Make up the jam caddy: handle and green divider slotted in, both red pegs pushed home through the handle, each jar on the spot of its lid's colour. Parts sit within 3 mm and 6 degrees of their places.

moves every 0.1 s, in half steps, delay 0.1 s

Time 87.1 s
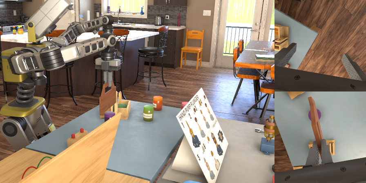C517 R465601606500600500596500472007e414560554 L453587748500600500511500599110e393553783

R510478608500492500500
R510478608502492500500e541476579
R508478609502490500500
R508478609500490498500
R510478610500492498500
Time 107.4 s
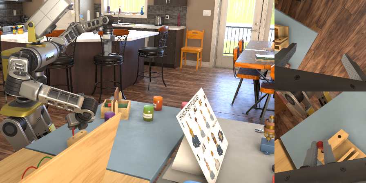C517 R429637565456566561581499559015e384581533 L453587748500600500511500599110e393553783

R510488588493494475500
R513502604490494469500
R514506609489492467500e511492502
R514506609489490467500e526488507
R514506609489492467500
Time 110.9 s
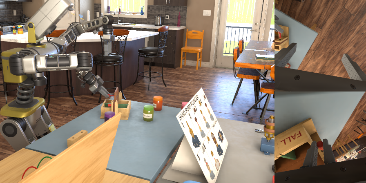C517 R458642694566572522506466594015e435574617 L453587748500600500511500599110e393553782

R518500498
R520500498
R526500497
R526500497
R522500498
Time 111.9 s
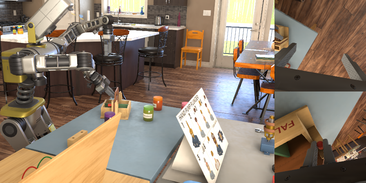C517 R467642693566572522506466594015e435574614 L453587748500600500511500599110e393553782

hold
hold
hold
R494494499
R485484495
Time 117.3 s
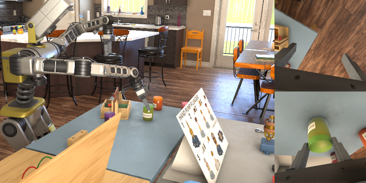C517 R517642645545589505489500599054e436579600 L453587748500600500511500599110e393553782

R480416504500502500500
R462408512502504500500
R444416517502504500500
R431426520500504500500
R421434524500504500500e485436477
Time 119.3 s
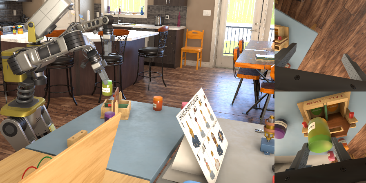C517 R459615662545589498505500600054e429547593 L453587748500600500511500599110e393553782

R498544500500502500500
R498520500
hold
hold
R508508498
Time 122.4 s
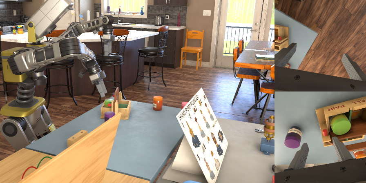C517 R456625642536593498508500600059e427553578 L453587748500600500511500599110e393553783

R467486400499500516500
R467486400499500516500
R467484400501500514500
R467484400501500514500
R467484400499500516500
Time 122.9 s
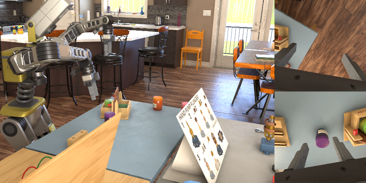C517 R447621616523597499507499600059e410553552 L453587748500600500511500599110e393553783

R469486400499500516500e419516443
R469486400499500516500e418520449
R467484400499502516500e419526455
R468484402499502516500e425526464
R471486408499500515500
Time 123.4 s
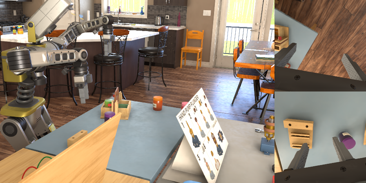C517 R438616589509600500507500600059e388559536 L453587748500600500511500599110e393553783

R476488423500500512500
R484490444500500510500
R491494467
hold
hold
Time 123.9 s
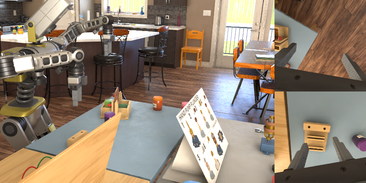C517 R433614574500600501507499600059e375565531 L453587748500600500511500599110e393553783

hold
hold
L502500500500498498500
L504502501497496496500
L504506501495494495500
L507508503493492493500
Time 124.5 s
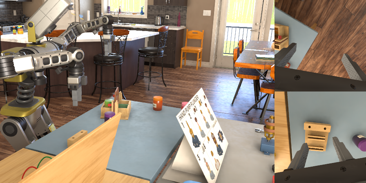C517 R433614574500600500507500600059e375565531 L453587748501600499509501600110e393553783

L511510502490490492500
L515512501488488490500
L516514501487486488500e486524509
L518516500485484487500e484526509
L522516498481480486500
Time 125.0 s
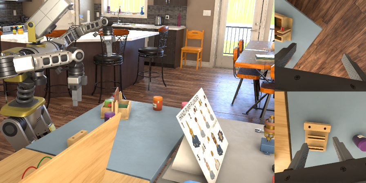C517 R433614574500600500507500600059e375565532 L456590748510599490500510600110e390559785

L525516495478480484500
L529518492476480482500
L534516487474478481500
L537514480469478480500
Re500500500 L541512471465478481500e496564501
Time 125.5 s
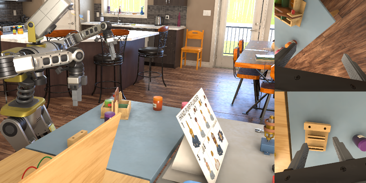C517 R433614574500600500507500600059e375565532 L464594746529592474484532594110e387571788

L544508465463480481500e502570498
L548500454461480477500e509574492
L550496445457482478500e514578487
L554484436458488474500e524582479
L559470427469500459500e533578471
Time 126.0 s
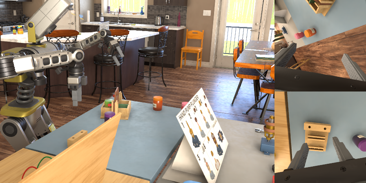C517 R433614574500600500507500600059e375565532 L476596736551571452477565572110e388589786

L561454420495514436500e538568468
L554442426524524418500e541550469
L542436436543524412500e538534474
L530432445553522412500e534524477
L519426443557518409500
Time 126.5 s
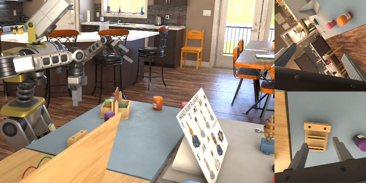C517 R433614574500600500507500600059e375565531 L490583716574535443528562573110e398605779

L512414436556516403500
L502404428545514401500e532508479
L492404430526514409500e529504482
L484416440507514423500e522502487
L478428451495514436500e516500491
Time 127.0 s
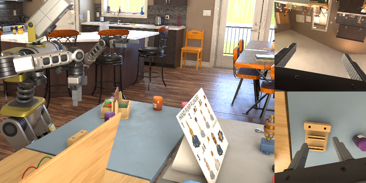C517 R433614574500600500507500600059e375565532 L492560698578491438560484578110e407607773

L471436459490514443500e515496493
L465442466487512446500e514498491
L455448470484512444500e514500491
L446454476483514444500
L440460484483512444500
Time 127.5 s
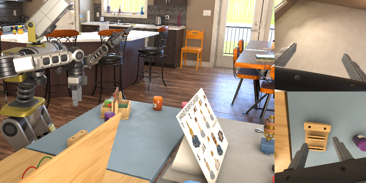C517 R433614574500600500507500600059e375565532 L484543687552448433552457574110e412607770

L432466487481510445500e516496491
L427474492480510443500e518494490
L423482493479506439500e522496485
L414496477485498426500e534496475
L412514447492484410500e549494459
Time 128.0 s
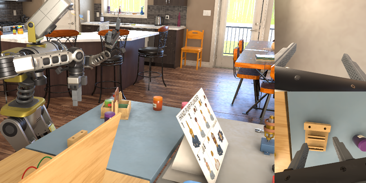C517 R433614574500600500507500600059e375565532 L465535684510419442532447579110e417606767

L419530414501472404500e558490445
L429540394505466405500e561486437
L436550388503468405500e559480437
L443560389503472405500e554474436
L447570390501476404500e550464437
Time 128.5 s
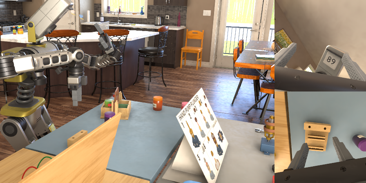C517 R433614574500600500507500600059e375565532 L444543662457434438465449578110e431603753

L450578396499482404500e544464436
L456586403499490404500e540460435
L466592413499496404500e534456438
L476596423499502406500e529452441
L486598431500506408500e524452440
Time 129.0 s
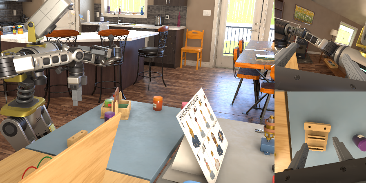C517 R433614574500600500507500600059e375565532 L432565634429487431430502572110e443594735

L496596442500512410500e519452443
L508594451500516412500e515450444
L519588461503520416500e510448449
L529580472506522421500e506452450
L538572478509524425500e503456453
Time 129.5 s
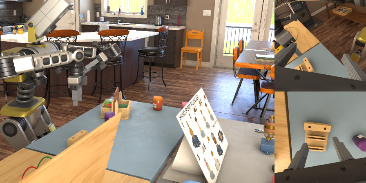C517 R433614574500600500507500600059e375565532 L432590619434546440464550579110e448581720

L544562485510526429500e500454451
L549552490511528432500
L554542493512526438500
L555530497515524444500
L553522499516524448500
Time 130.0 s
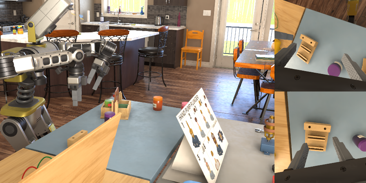C517 R433614574500600500507500600059e375565532 L444606615465585459519549585110e447570708

L551516500515522452500
L549508502514520458500
L546502503515518462500
L541500502514516467500
L535496503513514473500
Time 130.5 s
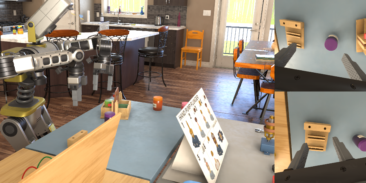C517 R433614574500600500507500600059e375565532 L458610616498597476552521583110e445561699

L529494502512510477500e493490485
L523494501509508482500e495496487
L516496501507506486500
L513496502504504491500
hold
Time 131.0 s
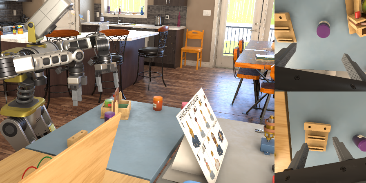C517 R433614574500600500507500600059e375565531 L465609616516598485562502579110e443558695

hold
hold
L500518500500500500496
L500536500500500500485
L500562500
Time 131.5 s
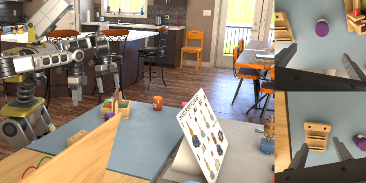C517 R433614574500600500507500600059e375565532 L466611616517597486563500578096e443559695

L498582500500500500489
L498594500
L500592500500500500489
L500582500
L500570500
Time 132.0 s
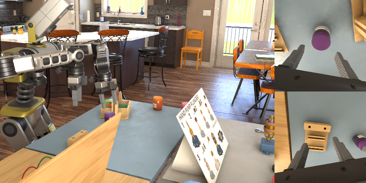C517 R433614574500600500507500600059e375565532 L466634616517598486563500578073e445569695

L500552500
L500534500
L500516500
hold
hold
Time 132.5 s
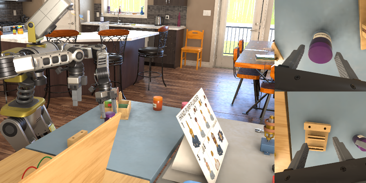C517 R433614574500600500507500600059e375565532 L466644616517598486563500578073e445576694

L500498502500500500491
hold
L500500500
hold
L500500500500500500476
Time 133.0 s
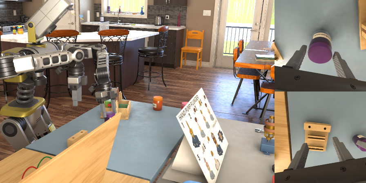C517 R433614574500600500507500600059e375565532 L466644616517598486563500578064e445576694

L500500500
hold
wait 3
L500482500
L500462500
L500430500
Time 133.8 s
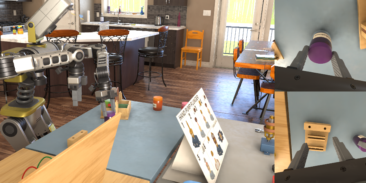C517 R433614574500600500507500600059e375565532 L466641616517598486563500578054e445575694

L502410502
L513408516500496498500
L529422531500490500500
L548442554500484500500
L561456571500478500500
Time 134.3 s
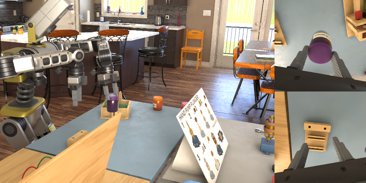C517 R433614574500600500507500600059e375565532 L470620621518597487559500581054e445565698

L560460586500476500500
L553460591500474500500
L540460596500474500500
L531460600500472500500
L517460603500474500500
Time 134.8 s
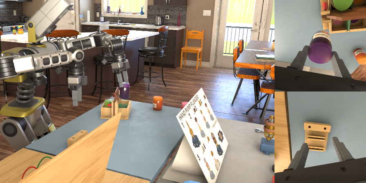C517 R433614574500600500507500600059e375565532 L484610645520597491538500592054e446559715

L505460605502474500500
L495460603502474500500
L487464597500476500500e471476579
L483478579500480500500
L485492556500484500500
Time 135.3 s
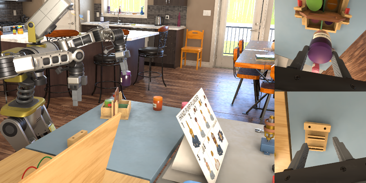C517 R433614574500600500507500600059e375565532 L484600672522597496516500599054e441554737

L492512530500488500500
L498524513500492500500
L498520502502496502500
L500506500
L500498500500500500500
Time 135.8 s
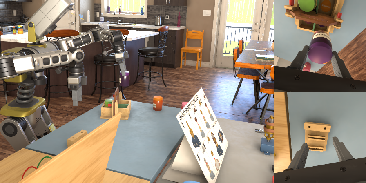C517 R433614574500600500507500600059e375565532 L482604678522598499507500600054e439555744

L500498500
L500502500
L500516498
L498534498
L496556501
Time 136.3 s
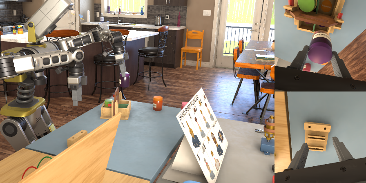C517 R433614574500600500507500600059e375565531 L482606678522597498508500600054e439556744

L496572501
L496570501
L496562499
L496552499
L496548499
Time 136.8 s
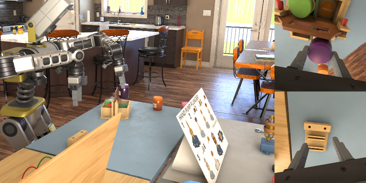C517 R433614574500600500507500600059e375565531 L481624678522597498507500600054e440563745

L496548501
L498548500
L500548500
L500546500e505516493
L500536500
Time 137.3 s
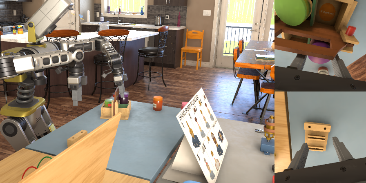C517 R433614574500600500507500600059e375565531 L481637678522598499508500600054e441570745

L500522500
L500508500
hold
hold
L500502500500500500510
L500502500500500500505
